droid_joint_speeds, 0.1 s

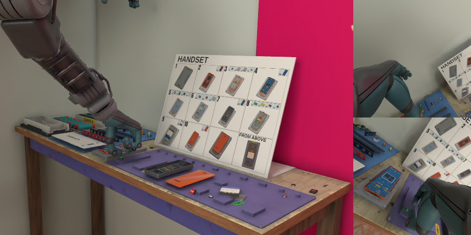R joints -48 36 -24 121 -37 -41 69, 205 -224 18, 4 0 -100, 100 -5 4, 4, tips 17 33 106, 18 60 107, 7 43 74, -10 40 66. L joints 102 20 -88 133 68 -101 111, 340 -21 445, 0 0 -100, -100 0 0, 96, tips 15 12 123, 21 -106 124, 4 -106 125, -13 -107 122. Torso joints 560. Base. Camera -343 -997 296, 68 71 -18, 73 -69 2

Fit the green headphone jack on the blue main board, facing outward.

[0.07, -0.20, -0.06, -0.16, -0.14, 0.00, 0.04, 0.97, -0.009, -0.024, 0.020, -0.009, 0.041, 0.020, -0.010, -0.004, 0.024, 0.003, 0.010, 0.030, 0.00, -0.01, 0.00, 0.00, 0.00, 0.00, 0.00, 0.00, 0.000, 0.000, 0.000, 0.000, 0.000, 0.000, 0.000, 0.000, 0.000, 0.000, 0.000, 0.000, 0.000, 0.000, 0.000, 0.00]
